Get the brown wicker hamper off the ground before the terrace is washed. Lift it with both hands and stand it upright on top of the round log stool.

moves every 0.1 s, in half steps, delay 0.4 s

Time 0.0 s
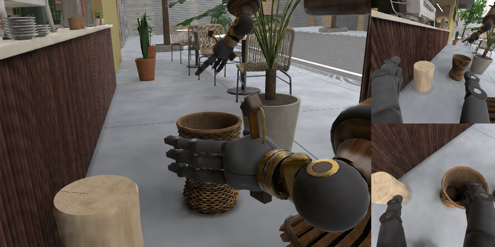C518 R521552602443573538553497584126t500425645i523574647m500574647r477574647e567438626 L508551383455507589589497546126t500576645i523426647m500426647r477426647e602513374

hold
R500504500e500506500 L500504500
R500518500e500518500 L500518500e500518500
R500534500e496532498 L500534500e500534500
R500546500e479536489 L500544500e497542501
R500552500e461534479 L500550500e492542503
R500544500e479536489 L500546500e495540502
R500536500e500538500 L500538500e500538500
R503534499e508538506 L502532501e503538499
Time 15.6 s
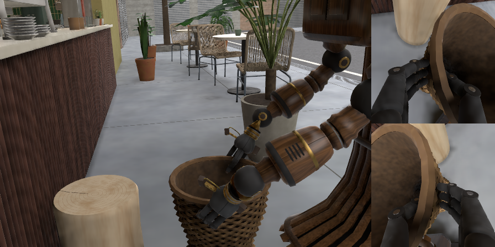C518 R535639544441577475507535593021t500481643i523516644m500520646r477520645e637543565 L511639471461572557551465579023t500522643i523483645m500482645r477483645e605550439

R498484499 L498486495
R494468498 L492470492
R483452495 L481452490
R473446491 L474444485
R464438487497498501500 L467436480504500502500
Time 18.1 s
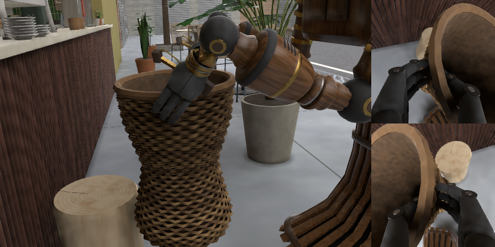C518 R495548522447577465490535593021t500481644i523515645m500519646r477519645e599550560 L486549445451572548536466587023t500522643i523483645m500481646r477482646e591547429

R410464542497494501500 L426462532503496503500
R410480553497494501500 L425480544503496503500
R410490558499494502500 L427488549502496501500
R412494560498494504500 L429494550504496502500
R412498560497494503500 L429496550503496503500
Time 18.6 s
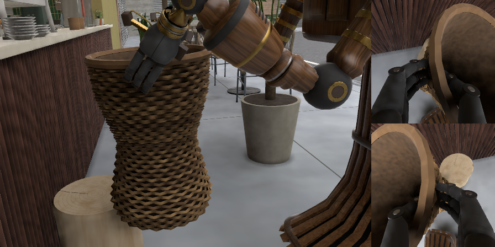C518 R472530524450578462484535592021t500481644i523515644m500519646r477519645e565540560 L468530447448573545530466589023t500522643i523483645m500481646r477482646e569536429

R411498562499494502500 L430496553503496503500
R411496562499494502500 L430494553503496503500
R413496561498494504500 L431494551503496503500i500513495r500514494
R416496560498496504500 L431494549503496503500
R422496556499496502500 L437494545503496503500
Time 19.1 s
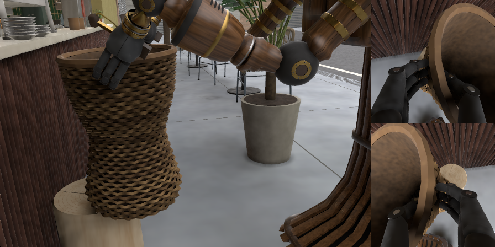C518 R450531537452578459479535591021t500481644i523515644m500519646r477519645e553530569 L449532460446573543525466590023t500521643i523483645m500481646r477482646e559527439

R429494550499496502500 L444492539504496502500
R441492542499496502500 L451490534
R451490538i500489495m500486495r500488496 L460488527503498503500
R461490531499498502500 L470488520
R472490525 L477488514
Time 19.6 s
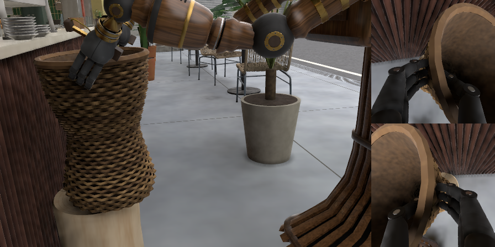C518 R426534552455578457474535590021t500481644i523515644m500519646r477519645e537514570 L430534475444573539520466592022t500522643i523483645m500481646r477483645e547511445

R487488516 L487486505
hold
hold
hold
R502496505 L502496494
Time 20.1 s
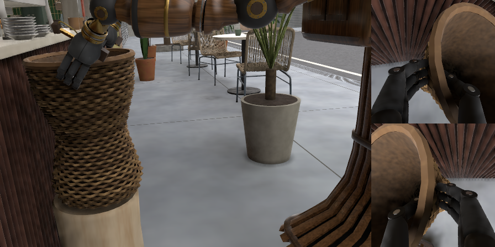C518 R414535559456578456472535589021t500481644i523515644m500519646r477519645e525494568 L420535482443573538518466592022t500522643i523483645m500481646r477483645e539495446

R502506505 L502506494
R502510505 L502510494
R502508505497500501500 L500506494
R502502505 L500500494
R502500505 L502500494
